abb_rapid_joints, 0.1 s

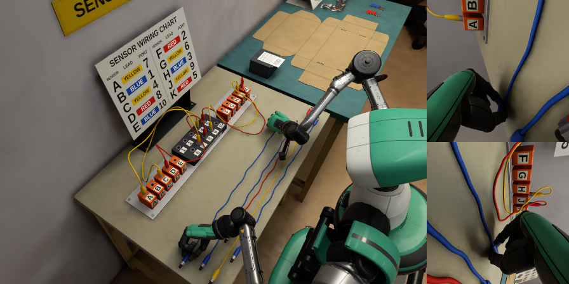R joints 143 42 -132 133 -125 98 -109, 483 -253 863, 1 -73 -68, 100 0 2, 1, tips 15 35 124, 16 58 126, 7 44 73, -10 40 65, -21 39 59. L joints 136 81 -126 135 31 -91 40, 484 399 863, 0 73 -68, -100 -1 -1, 2, tips 15 -35 124, 16 -59 126, 7 -44 74, -10 -40 65, -21 -39 59. Torso joints 131. Base. Camera 262 622 1805, 33 -53 -78, -84 -55 2
T_ROB_R: MoveAbsJ [143.4,41.6,-132.2,132.7,-125.3,97.5,-108.8], vmax, fine, tool0;
T_ROB_R: g_MoveTo 1.1;
T_ROB_R: Set_thumb [14.7,35.0,124.0];
T_ROB_R: Set_index [15.6,58.4,126.0];
T_ROB_R: Set_middle [6.6,43.7,73.1];
T_ROB_R: Set_ring [-9.8,40.2,65.0];
T_ROB_R: Set_little [-21.3,39.1,58.8];
T_ROB_L: MoveAbsJ [136.1,81.2,-126.4,135.0,31.4,-91.4,40.3], vmax, fine, tool0;
T_ROB_L: g_MoveTo 1.6;
T_ROB_L: Set_thumb [14.8,-34.7,124.3];
T_ROB_L: Set_index [15.8,-58.8,126.0];
T_ROB_L: Set_middle [6.5,-43.8,73.5];
T_ROB_L: Set_ring [-9.7,-40.4,65.5];
T_ROB_L: Set_little [-21.2,-38.8,59.4];
Set_torso [130.8];
Set_base [0.0,0.0,0.0];

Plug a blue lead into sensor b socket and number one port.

T_ROB_R: MoveAbsJ [143.3,41.7,-132.2,132.7,-125.1,97.4,-108.9], vmax, fine, tool0;
T_ROB_R: g_MoveTo 0.0;
T_ROB_R: Set_thumb [17.5,56.2,115.6];
T_ROB_R: Set_index [20.5,36.0,115.7];
T_ROB_R: Set_middle [6.6,43.5,70.8];
T_ROB_R: Set_ring [-9.8,40.2,62.7];
T_ROB_R: Set_little [-20.2,39.1,56.3];
T_ROB_L: MoveAbsJ [136.1,81.3,-126.5,134.9,31.6,-91.3,40.2], vmax, fine, tool0;
T_ROB_L: g_MoveTo 0.0;
T_ROB_L: Set_thumb [16.8,-56.7,115.3];
T_ROB_L: Set_index [19.8,-35.8,116.0];
T_ROB_L: Set_middle [6.5,-43.7,71.2];
T_ROB_L: Set_ring [-9.7,-40.4,63.1];
T_ROB_L: Set_little [-20.1,-38.8,56.9];
